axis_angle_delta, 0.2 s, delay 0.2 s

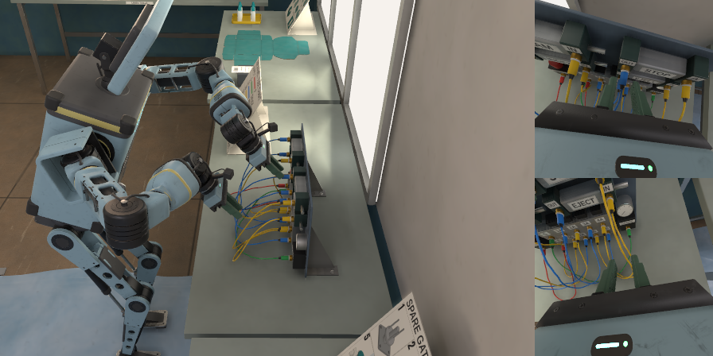R 472 -241 232, 63 1 -77, 1 -100 0, 26. L 600 -101 277, 65 1 -76, 1 -100 -1, 26. Base. Camera 540 -1374 1218, 1 80 -61, 100 -1 1

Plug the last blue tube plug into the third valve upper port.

right position: -1.2 0.9 2.3; rotation: -0.07 0.82 0.57 3.3
left position: -4.0 4.9 3.1; rotation: -0.01 0.73 -0.68 1.8
base: 0.0 0.0 0.0
